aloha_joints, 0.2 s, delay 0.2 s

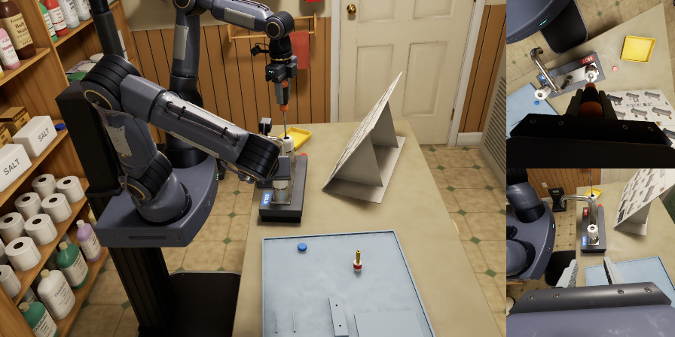R joints 22 10 1 98 23 83 63, 391 -250 284, -1 71 -71, 100 1 0, 48. L joints -27 14 -6 95 -17 78 -5, 411 145 299, -1 0 -100, 50 86 -1, 29. Torso joints 575. Base. Camera 488 -1055 867, -13 81 -57, 99 10 -10
[-0.469, 0.251, -0.110, 1.664, -0.300, 1.367, -0.084, 0.26, 0.390, 0.175, 0.011, 1.710, 0.400, 1.441, 1.099, 0.44, 0.575, 0.000, 0.000, 0.000]

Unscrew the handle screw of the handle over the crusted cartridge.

[-0.366, 0.255, 0.019, 1.661, -0.341, 1.375, -1.019, 0.00, 0.390, 0.175, 0.011, 1.711, 0.400, 1.441, 1.099, 0.44, 0.575, 0.000, 0.000, 0.000]
